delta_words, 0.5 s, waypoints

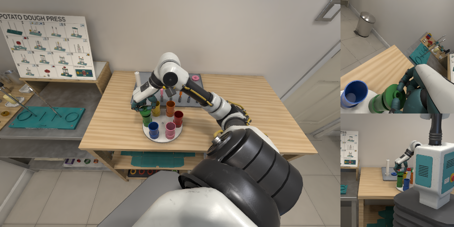R -92 440 354, -1 100 -1, -97 -1 -25, 7, tips 18 32 106, 18 61 107, 6 45 63, -10 43 55, -22 42 51. Base. Head -44 50. Camera 556, 3 79 61, 100 -4 0

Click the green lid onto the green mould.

R down 9 away 1 close 7t501504498i500495498m500499501r500500500l500500500 B500500500
